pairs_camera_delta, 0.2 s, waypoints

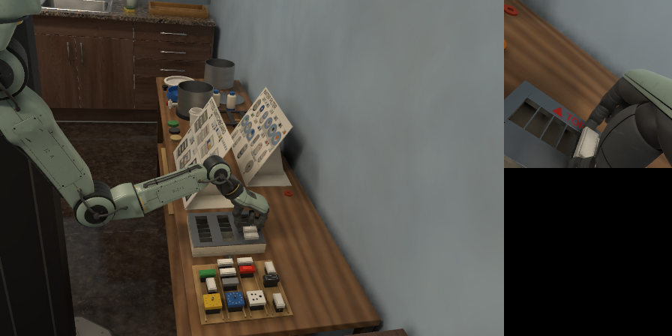R -6 190 1424, -9 86 50, 97 -3 23, 24, tips 19 26 148, 20 84 150, 8 54 76, -13 52 68. Base. Camera 927, 12 -86 -49

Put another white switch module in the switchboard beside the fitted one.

position x=+0 y=+0 z=-1 rotation rx=-0.1 ry=-0.6 rz=-0.2 grip=-13 thumb thumb_x=+0 thumb_y=-1 thumb_z=+0 index index_x=+0 index_y=+1 index_z=+0 middle middle_x=+0 middle_y=+0 middle_z=+0 ring ring_x=+0 ring_y=+0 ring_z=+0 | base forward=+0 left=+0 turn_left=+0.0
